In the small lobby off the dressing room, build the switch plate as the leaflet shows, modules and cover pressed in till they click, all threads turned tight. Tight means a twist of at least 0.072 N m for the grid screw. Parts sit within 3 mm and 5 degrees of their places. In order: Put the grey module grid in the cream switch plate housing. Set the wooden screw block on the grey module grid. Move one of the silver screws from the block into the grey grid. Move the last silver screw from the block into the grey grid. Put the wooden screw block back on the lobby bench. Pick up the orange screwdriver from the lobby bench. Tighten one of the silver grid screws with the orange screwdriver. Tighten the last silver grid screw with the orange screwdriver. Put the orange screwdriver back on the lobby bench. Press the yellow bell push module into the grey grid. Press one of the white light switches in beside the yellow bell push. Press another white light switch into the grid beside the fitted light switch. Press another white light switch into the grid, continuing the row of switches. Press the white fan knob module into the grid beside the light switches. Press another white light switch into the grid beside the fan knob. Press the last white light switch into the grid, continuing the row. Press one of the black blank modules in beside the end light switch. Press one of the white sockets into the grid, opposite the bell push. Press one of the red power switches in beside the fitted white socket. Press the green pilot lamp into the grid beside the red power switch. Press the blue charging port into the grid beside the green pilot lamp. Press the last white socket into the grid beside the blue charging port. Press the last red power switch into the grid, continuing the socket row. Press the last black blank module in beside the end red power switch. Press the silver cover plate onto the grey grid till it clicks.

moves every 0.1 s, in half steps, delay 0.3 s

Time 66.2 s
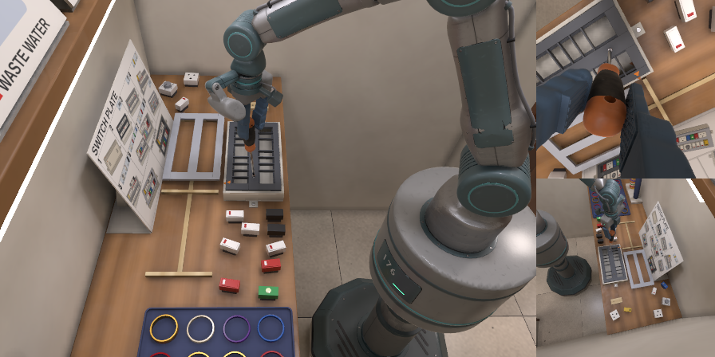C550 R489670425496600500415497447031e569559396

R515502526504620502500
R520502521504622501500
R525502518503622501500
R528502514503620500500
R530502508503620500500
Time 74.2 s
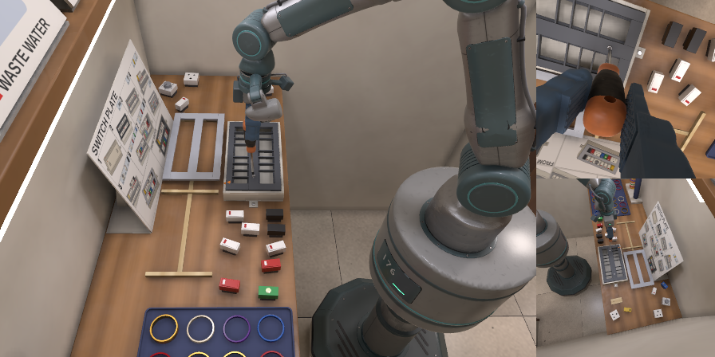C550 R496669420497600495524496403031e574556394

R522496520500382500500
R517498523502390499500
R510506516502430499500
R505510503
R502508498
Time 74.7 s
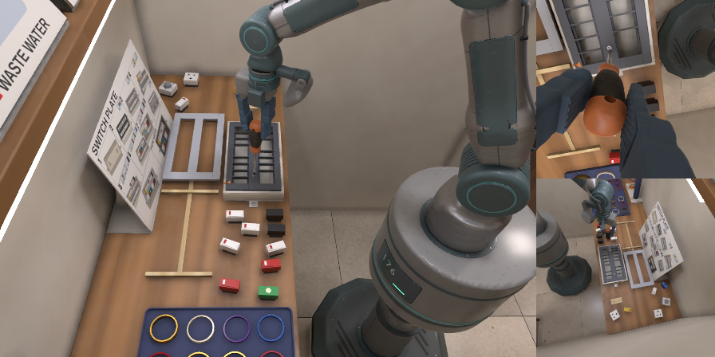C550 R502669424503600495597496475031e575556396

R502508498500500502500
hold
hold
R496506488500548500500
R491506478502596502500
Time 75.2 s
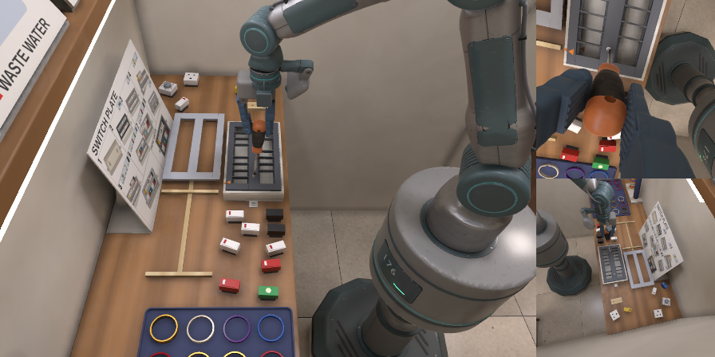C550 R502670426504600497600496496031e574556396

R486506476502618502500
R486502480500620500500
R480502484498620501500
R477502489499620501500
R475502494499620502500
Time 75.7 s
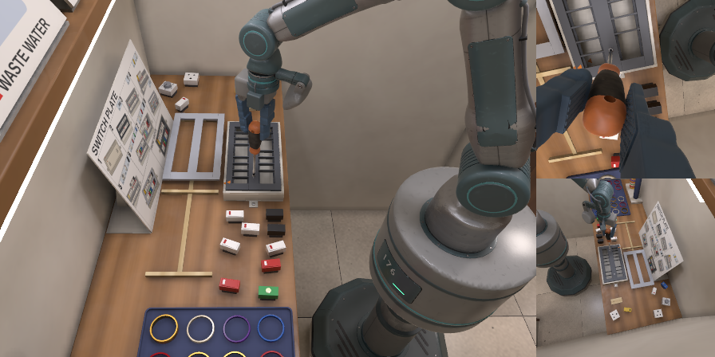C550 R500670422501600497577497436031e574556395

R474502501499620502500
R477502507499618504500
R479500512500618504500
R482500518501620504500
R485500522502620504500
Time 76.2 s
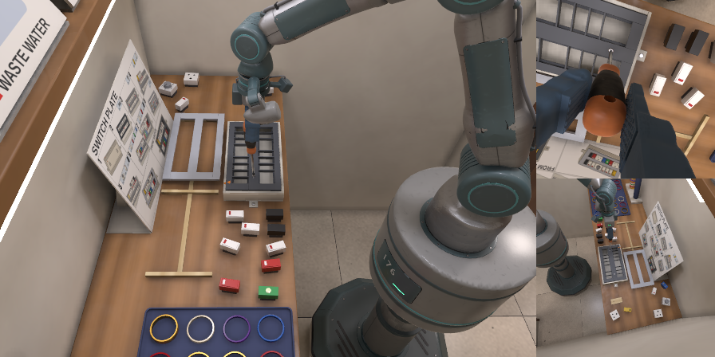C550 R493670421498600498481497402031e571558395

R490500525503618503500
R496500526502618504500
R503500528503620503500
R509500526504620503500
R514500526504618502500
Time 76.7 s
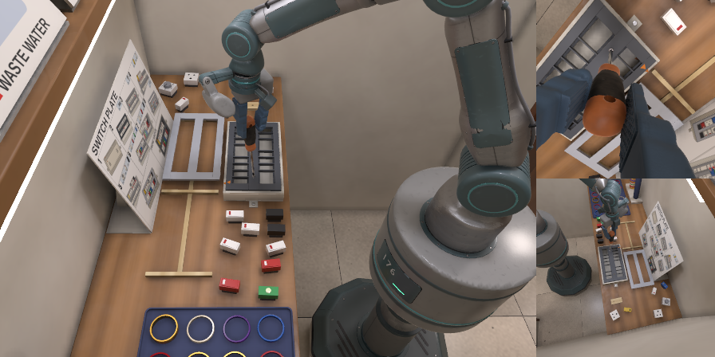C550 R489670426497600501405498470031e568560396

R519500522502618501500
R524500518503618501500
R527500512504620502500
R529500506504620501500
R529498502504612500500
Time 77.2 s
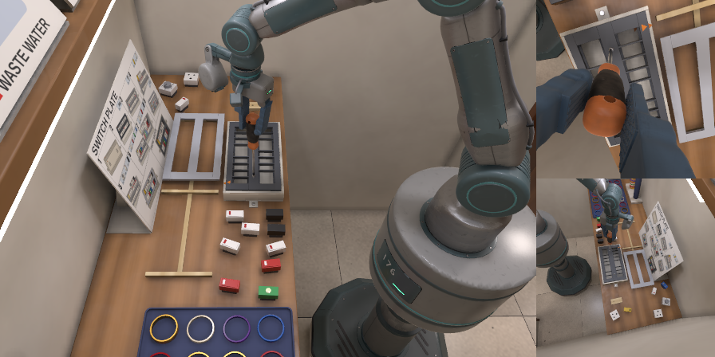C550 R491670433500600503428498569031e568560398

R518492501502572499500
R508486501502520498500
R494486500502458500500
R482490498502408500500
R476494494500386500500
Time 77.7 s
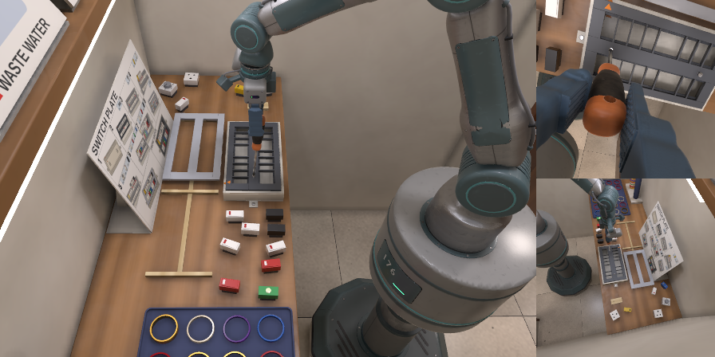C550 R497670434503600503504497600031e570559398

R476498489497384501500
R479498484499384502500
R483496480499382502500
R489496476498382501500
R493496475498384501500
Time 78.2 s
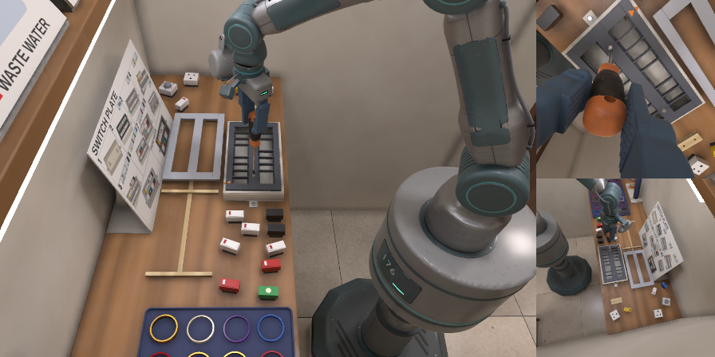C550 R491669433500600505427497568031e569559397

R498496472498384500500
R504496470500382500500
R512496472500382500500
R516496474498382499500
R521498479498382499500
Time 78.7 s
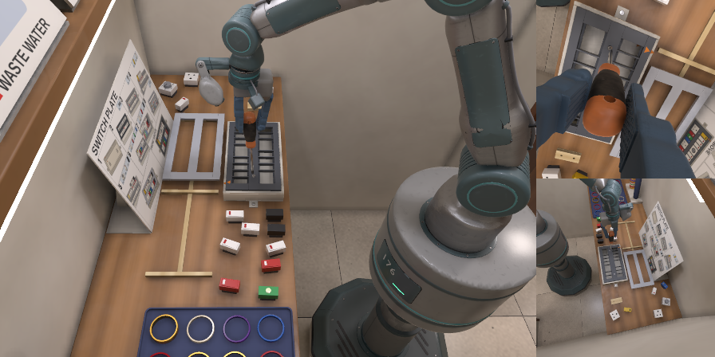C550 R488669426495600502405496469031e570558395

R525498484500384500500
R528496489500384500500
R531496493499382498500
R530498500500382498500
R530498504500382500500
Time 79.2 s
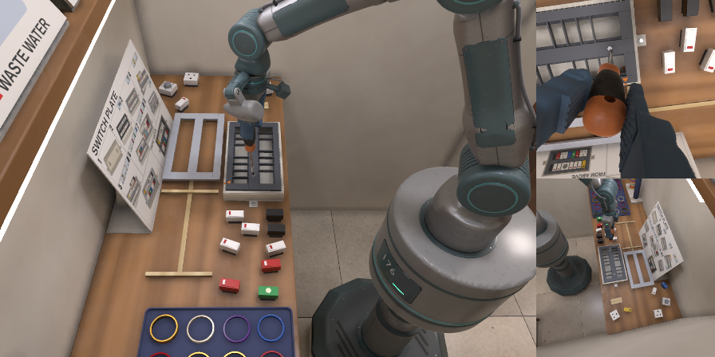C550 R493669421496600497482496402031e573557394

R528496511500382500500
R525496514500382500500
R520496520500384500500
R517498523502390499500
R510504516502430499500
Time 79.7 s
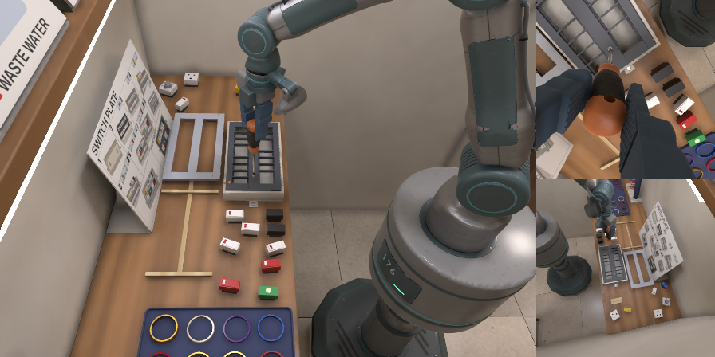C550 R500669422501600495578496437031e575556395

R505510503
R504508498500496502500
hold
R502504498500500500500
hold
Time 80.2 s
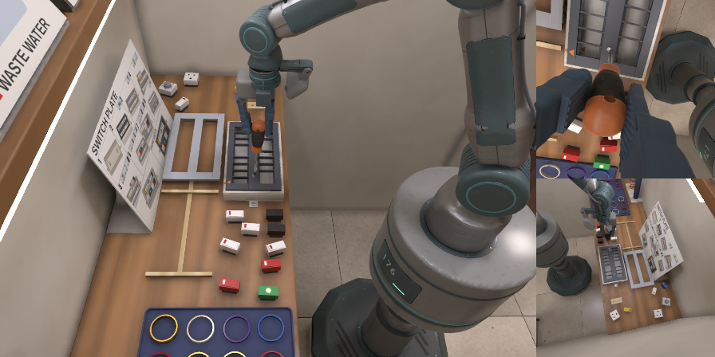C550 R502670426504600497600496495031e575556396

hold
R506498500498500502500
R506492500498500504500
R504482492
R499476484
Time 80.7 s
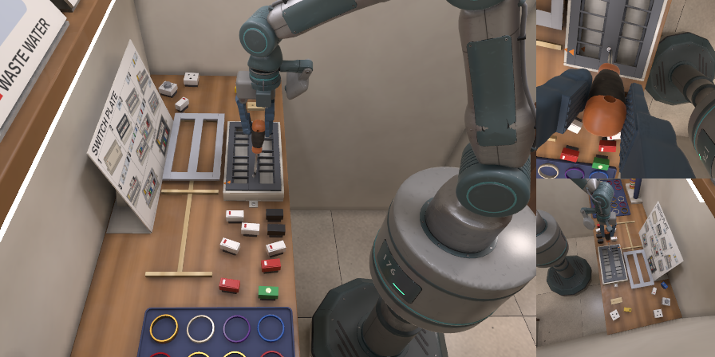C550 R502670426504600497600496496031e575556396

R498482486
R500492494
hold
hold
hold
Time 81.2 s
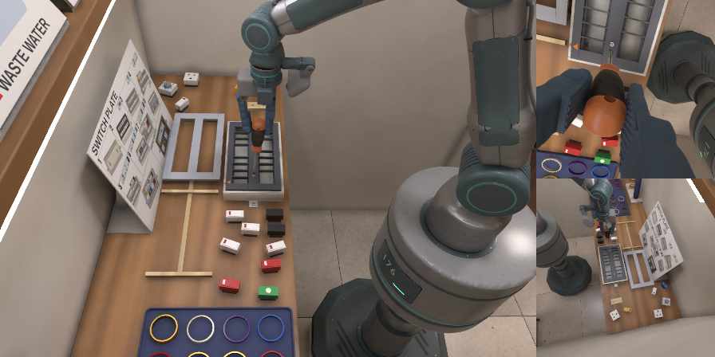C550 R502666424502600497600497496031e577555394

R504502506
R506508512
R504512510
R504512504500500502500
R504510500
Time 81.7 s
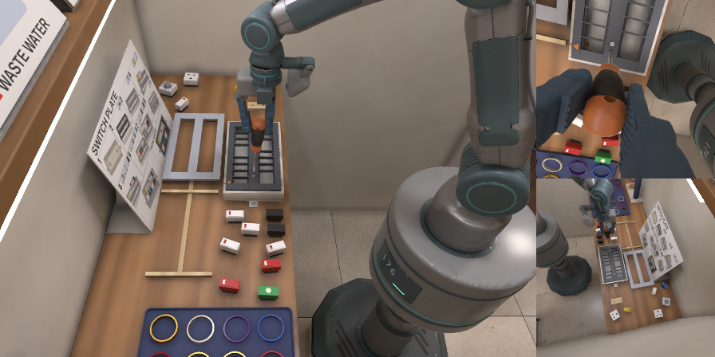C550 R502667425502600496600497496031e576556395

R504508498
hold
hold
hold
R502502498
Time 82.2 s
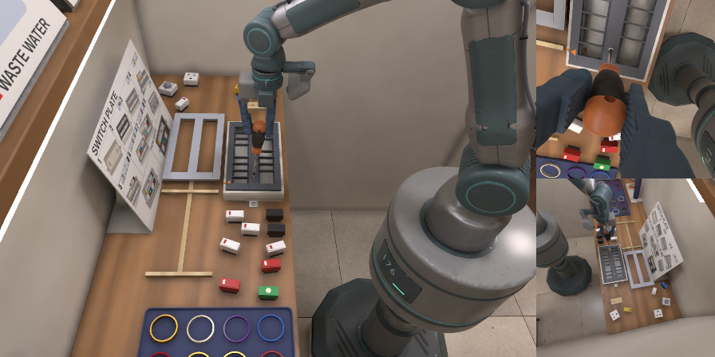C550 R502670426501600497600499496031e575556396

R502504496498508498500
R497504486498546500500
R493504478500590500500
R486504476500614500500
R481504479498618501500
R479504485497618502500
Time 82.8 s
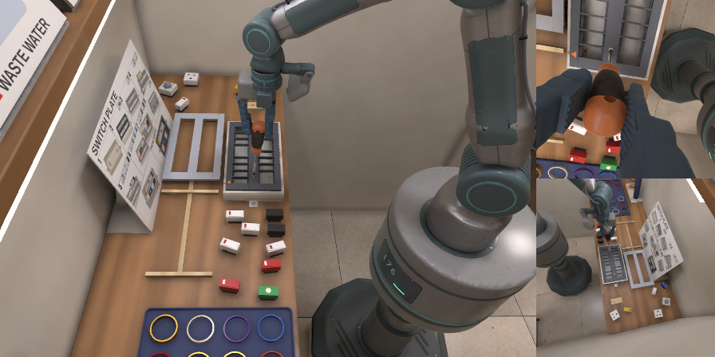C550 R502670424501600496596498474031e575556395

R476504490497618503500
R473504494499618502500
R472504500499618502500
R475504507500618502500
R479504514500618502500
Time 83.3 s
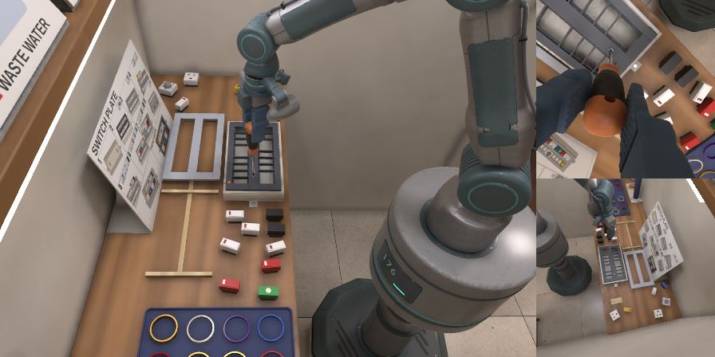C550 R496670421498600497524498403031e573557394

R482504518501620502500
R487504523501620502500
R493504525501618504500
R500504527502618504500
R505504528501618503500
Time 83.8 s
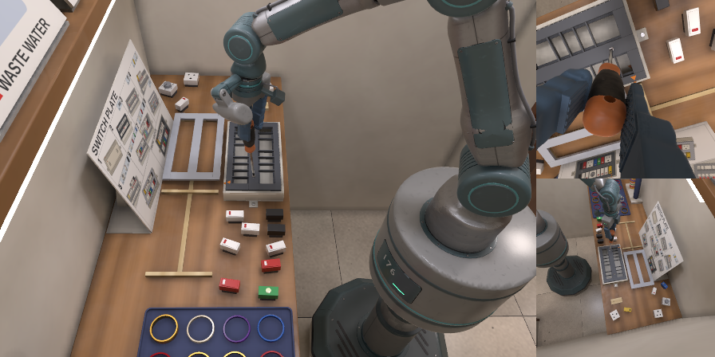C550 R489671424497600501426499433031e568559395

R508504528502620500500
R514504524502620500500
R521504520504618501500
R527504516503618501500
R530504513503620500500
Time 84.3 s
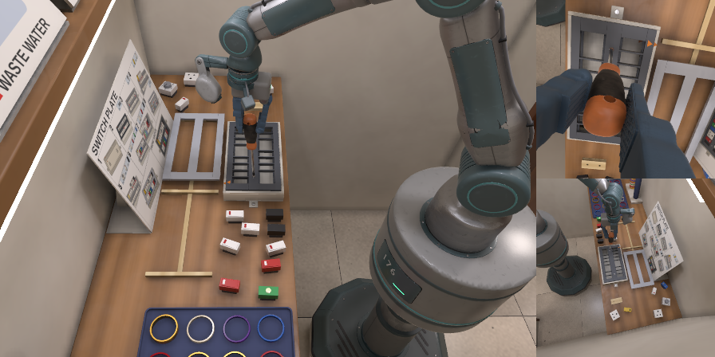C550 R489671431500600503405499533031e567561398

R530504508503620500500
R529504502503610499500
R521496500502570499500
R510490499502520498500
R494488500502458498500
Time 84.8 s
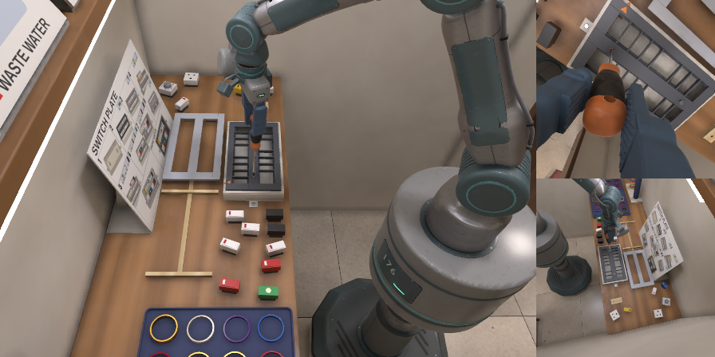C550 R495671434503600502483499598031e569560399

R482492500500410500500
R476496495500388500500
R476498488499384502500
R478496481499384502500
R483496480499384501500
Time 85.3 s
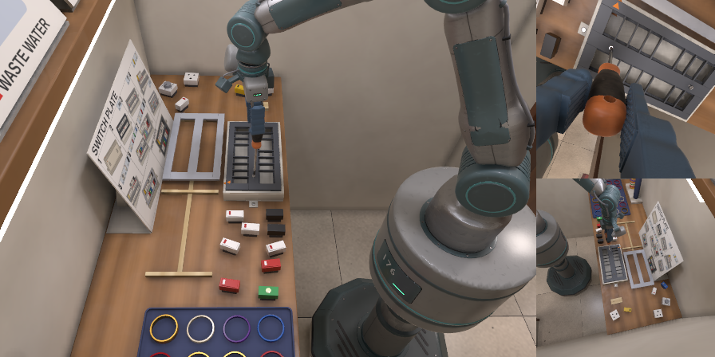C550 R494670434503600503461498592031e569560399

R488496477498384501500
R492496473498384501500
R500496469500382500500
R506498470500382500500
R512498472500384500500
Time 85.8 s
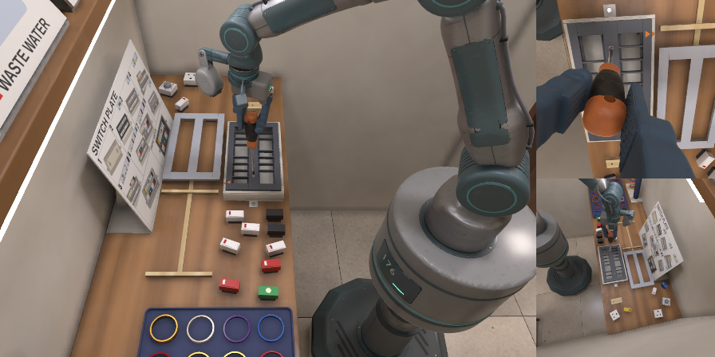C550 R489670429498600504401498511031e568560397

R515496476498384499500
R521496478498382499500
R525498481500382500500
R529496486500382500500
R531496493499382498500
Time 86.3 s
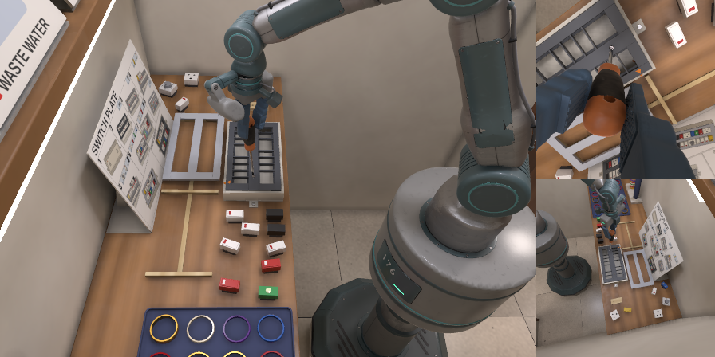C550 R490670422496600500443498418031e571558394

R530498500500382498500
R529498506500384500500
R530496511500384500500
R528496516500382500500
R520498520501382499500
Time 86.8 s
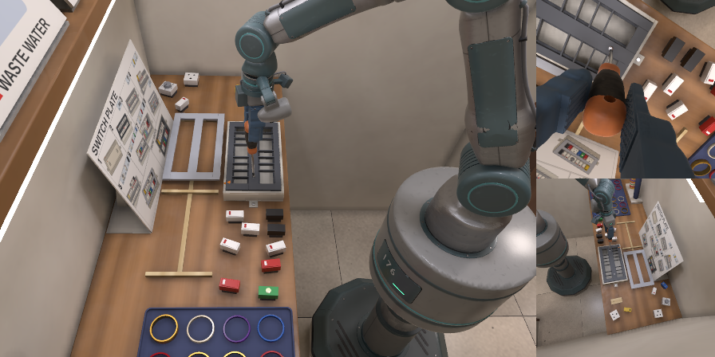C550 R497670421498600496545497411031e575556394

R517498523502390499500
R510504516500430500500
R505510505500474502500
R504510498
hold
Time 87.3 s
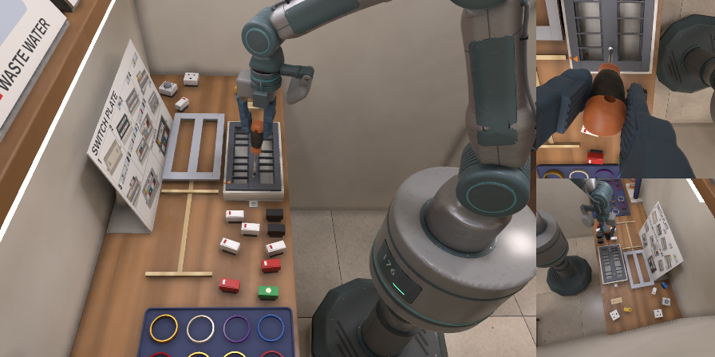C550 R502670426502600496600497491031e575556396

hold
R504506498500500498500
R502506496500508498500
R497504488500548498500
R493504480500592498500
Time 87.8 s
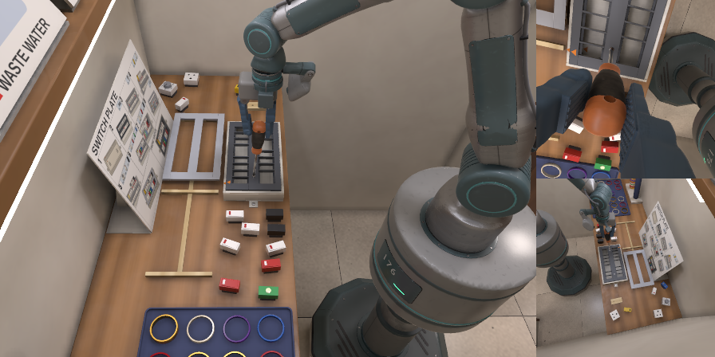C550 R502671426501600496600499495031e575556396

R488504478500614500500
R483504479500618500500
R479504483498620501500
R477504489499620501500
R474504496499620502500
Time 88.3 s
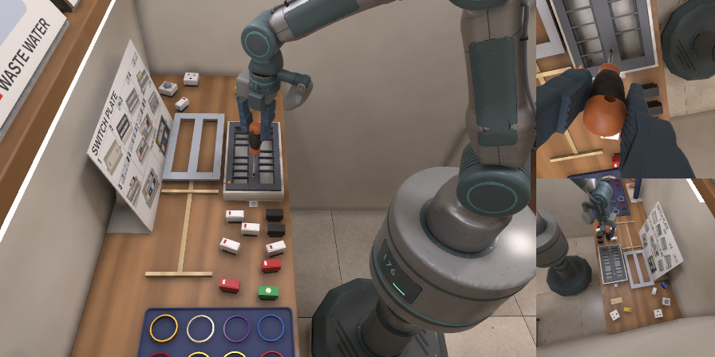C550 R500671422500600497577498436031e575556394

R474504501499618502500
R475504509499618504500
R479504514500620504500
R482504518501620504500
R487504521501620502500
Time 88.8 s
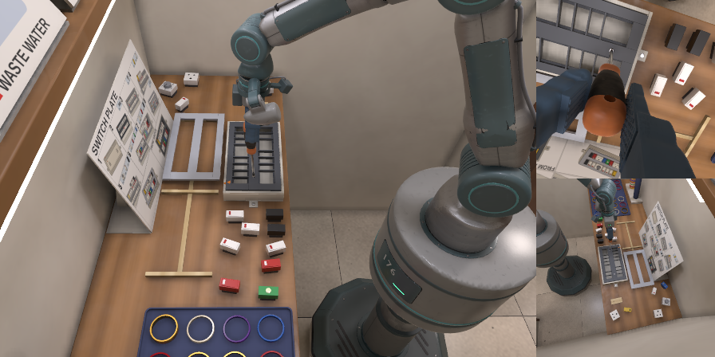C550 R493671421498600499481498402031e571558394

R493504525503620503500
R497504528503620502500
R503504528504618502500
R509504526502618502500
R516504526502620502500
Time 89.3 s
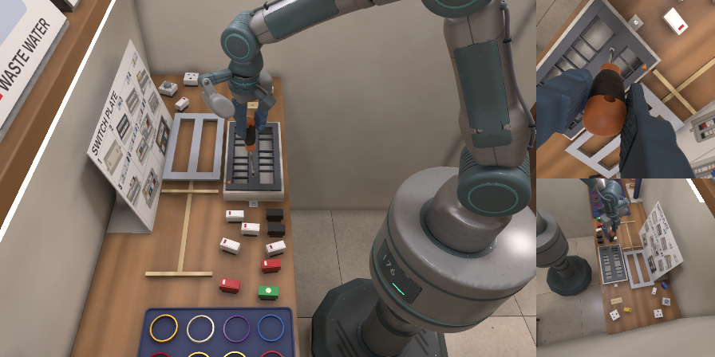C550 R489671426498600502405498470031e568560396

R521504522502620502500
R525504517504620500500
R528504511504620499500
R530504505503620500500
R529502502503612499500
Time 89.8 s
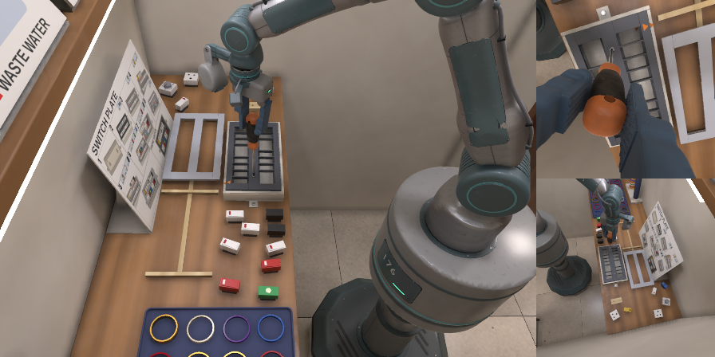C550 R491671433501600503427499569031e568560399

R521496500502572499500
R508490501504522498500
R492488500504458498500
R482490500502410500500
R476496494500388500500
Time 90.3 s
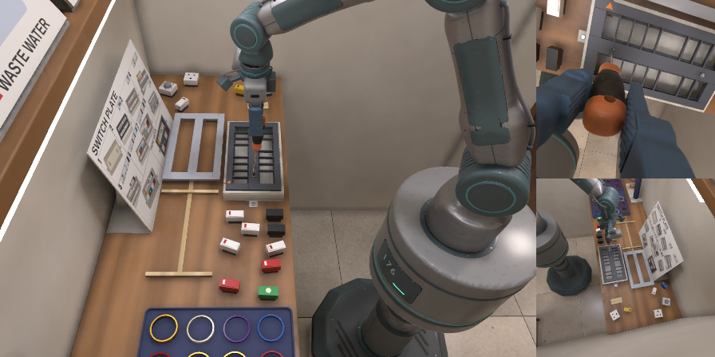C550 R497671434503600501503499600031e570559399

R476496489499384502500
R479496484499382502500
R483496480499382502500
R488498477498384501500
R492498473498384501500
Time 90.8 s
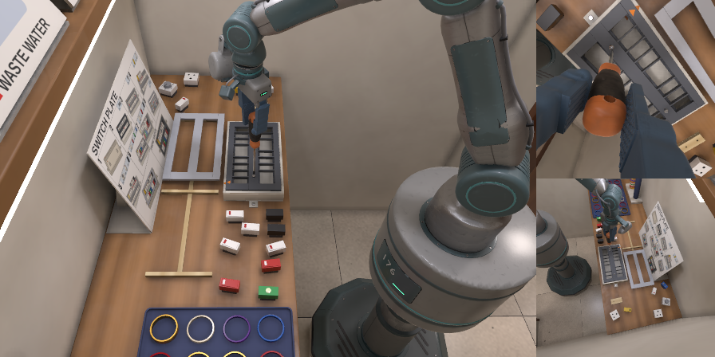C550 R491670433501600505427497568031e568560398

R500496471498382500500
R506496470500382500500
R512496472500382500500
R516496474500382500500
R521498478498384499500
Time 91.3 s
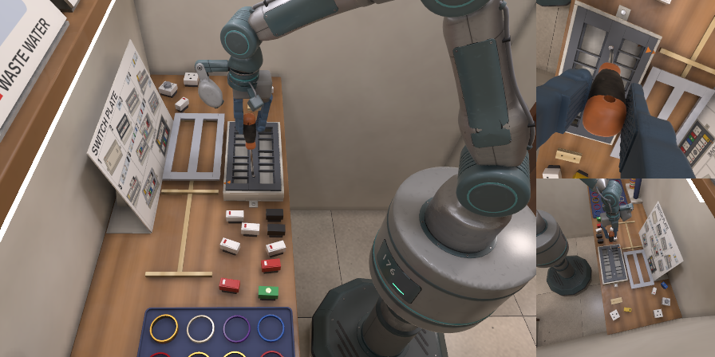C550 R488670426496600502405497468031e569559395

R524498482499384498500
R527496487499382498500
R529496493500382500500
R532496500500382500500
R532498505500382500500
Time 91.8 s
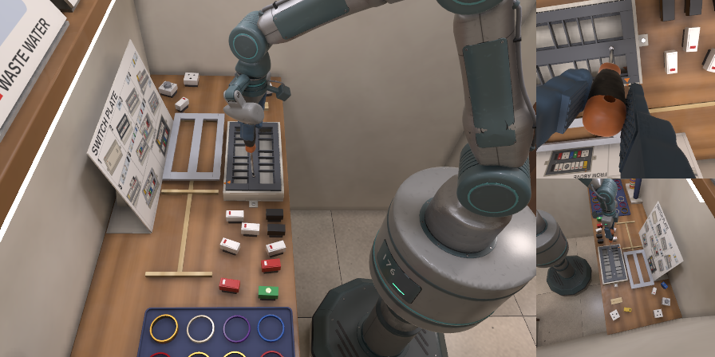C550 R493670421496600498482497402031e573557394

R528496511500382500500
R523498515501384498500
R520498520501384499500
R517498523501390502500
R512504515501430502500
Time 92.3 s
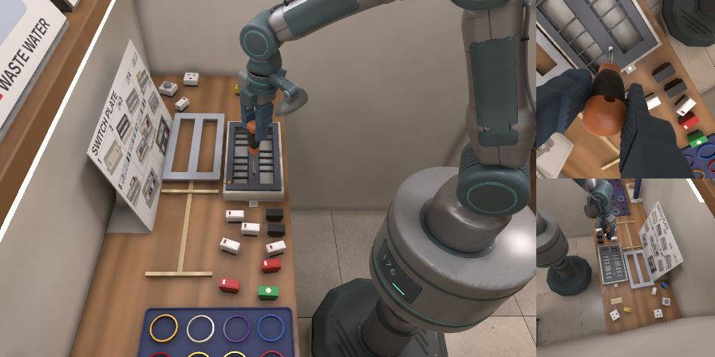C550 R500670422499600495578497437031e575556395

R507510505502474500500
R504508498502496500500
R504504498
hold
hold
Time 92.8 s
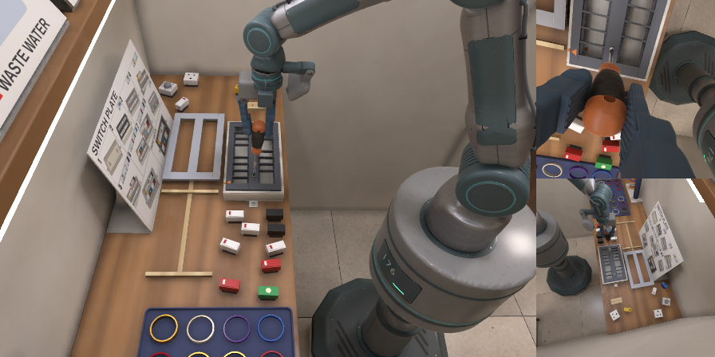C550 R502671426501600496600499495031e575556396

R497504488500548498500
R493504478500596498500
R486504476502618498500
R483504479500618500500
R480504484498618501500
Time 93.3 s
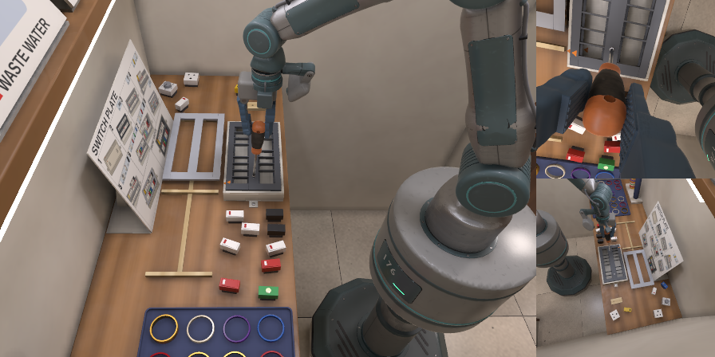C550 R501671425501600496596498474031e575556395

R479504490499620501500
R476504497499620502500
R474504501499620504500
R477504507501620504500
R479504514500620504500
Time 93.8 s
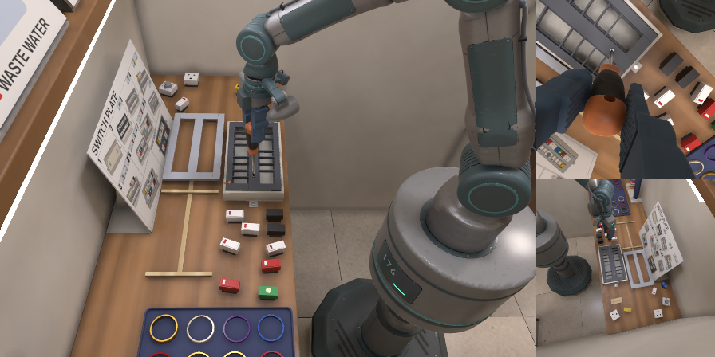C550 R496671421498600498523498403031e573557394

R482504518501618502500
R487504521501618502500
R493504525501620502500
R498504526503620502500
R506504527504620502500
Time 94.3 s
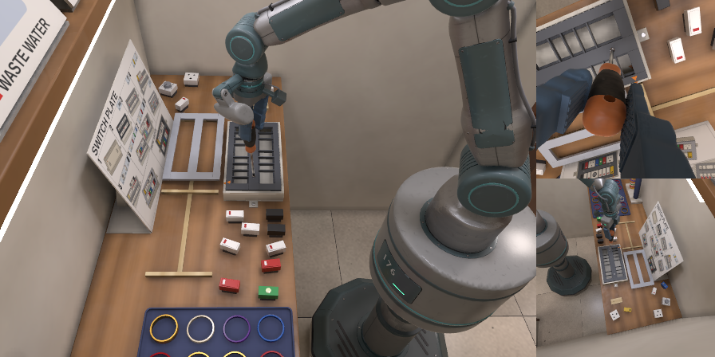C550 R490671424497600501426498433031e569559395

R511504527504620503500
R516504524502620502500
R519504522502618502500
R523504516504620500500
R527504512504620499500
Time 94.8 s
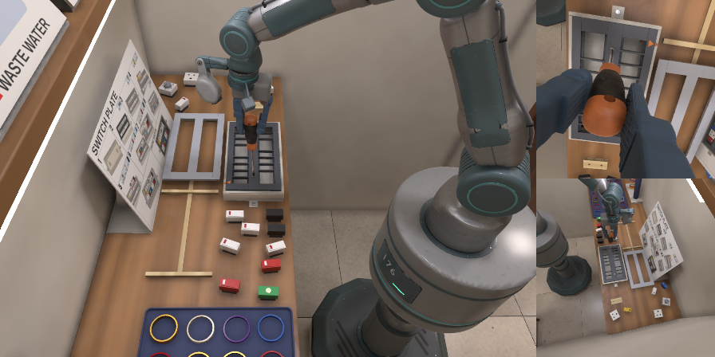C550 R490671431499600503406498533031e567560398

R530504505503620500500
R529502502503612499500
R521496500504572499500
R508490499504520498500
R494488500504458498500
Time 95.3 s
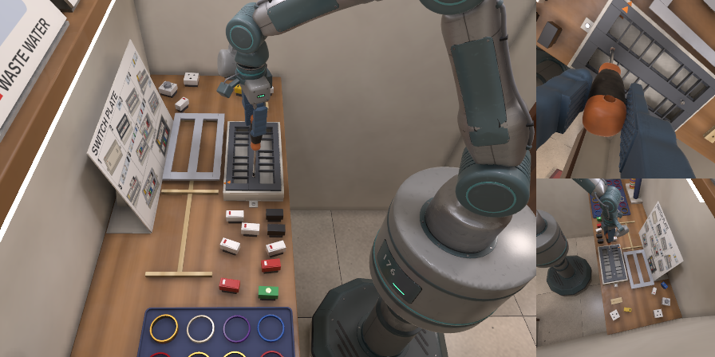C550 R496671434503600502483499599031e570560399

R482490500502412500500
R476496496500388500500
R476498489499384502500
R479496484499382502500
R483496480499382502500
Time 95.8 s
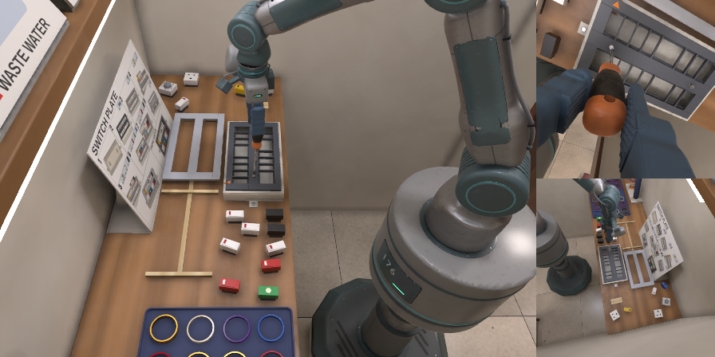C550 R494670434503600504462498592031e569560398

R488496477498382501500
R493498475500384500500
R500496471500384500500
R506496470498382500500
R510496474498382500500
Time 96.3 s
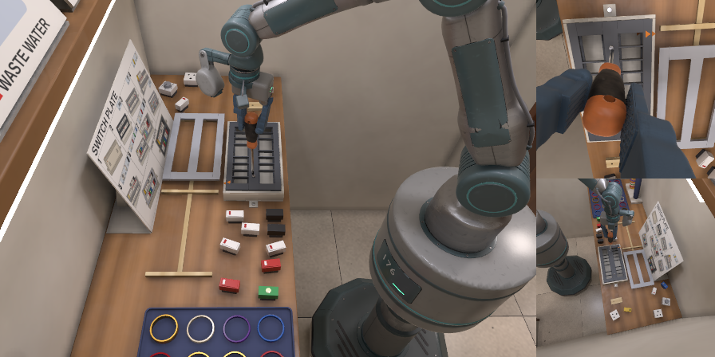C550 R489670429498600504401497510031e568559396

R515496476500384500500
R521498479500384500500
R524496482499382498500
R527496487499382498500
R529498494500382500500
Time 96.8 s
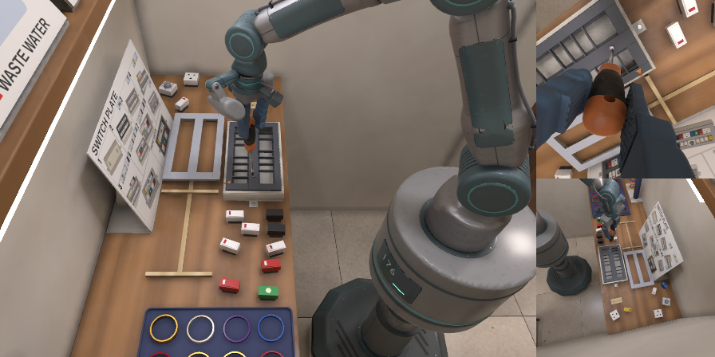C550 R491670423495600500442497418031e572557394

R532498500500382500500
R530496504500382498500
R526496510501384498500
R523498515502384501500
R521498518501382501500
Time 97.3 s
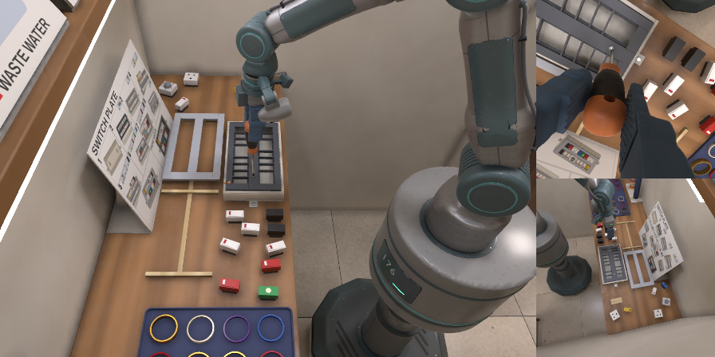C550 R497670421498600496545497411031e575556394

R519498521500390500500
R511504513502430499500
R505510505502472500500
R502510498
hold
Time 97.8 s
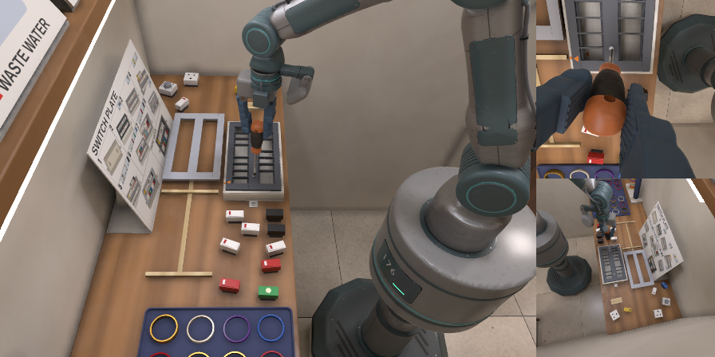C550 R502670426502600496599497490031e575556396

R502510500500502500500
R502510500
R502508500
R504504500500502502500
R504496500498502504500
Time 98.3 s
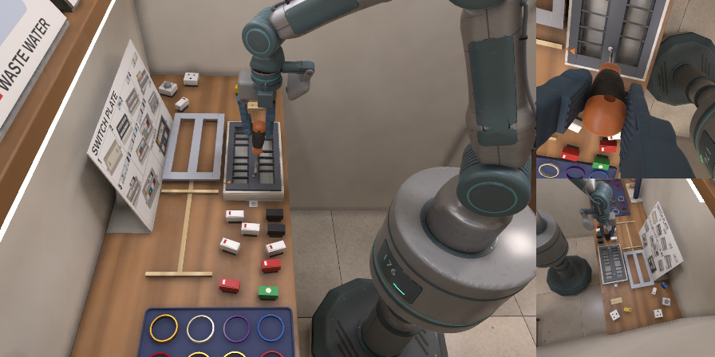C550 R502670426502600496600498496031e575556396

R502488492
R499480484
R501482486500500500500
hold
hold
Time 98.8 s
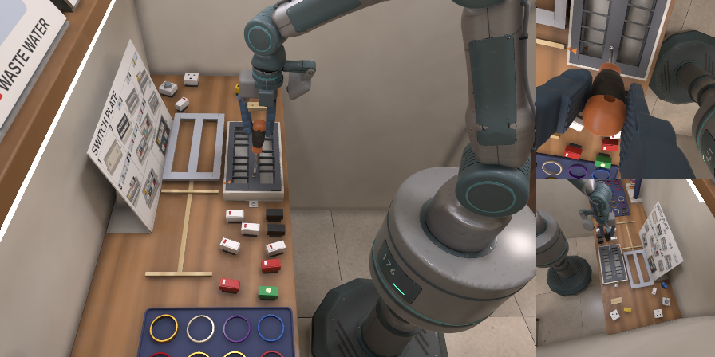C550 R502669425501600495600499495031e577555395

hold
R504502504
R504508510
R504512510
R502512504
